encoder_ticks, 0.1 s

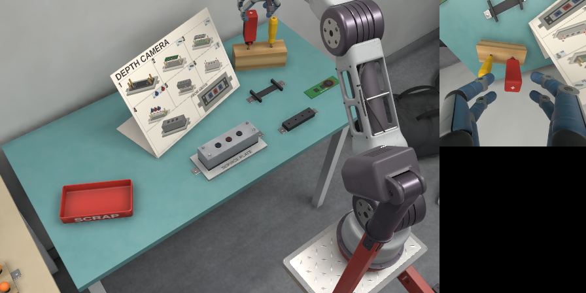R joints 13 38 63 -2 59 -83, 1039 -181 261, 33 -11 -94, 33 94 1, 61, tips 19 -38 146, 18 38 146, -18 38 146, -18 -38 146. Torso joints 333. Camera 92 653 1150, 50 -36 -79, -59 -81 0
2199,2475,2763,2025,2722,1102,61,19,-38,146,18,38,146,-18,38,146,-18,-38,146,333

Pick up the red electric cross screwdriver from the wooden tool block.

2201,2491,2767,2025,2701,1102,61,19,-39,146,18,39,146,-18,39,146,-18,-39,146,333
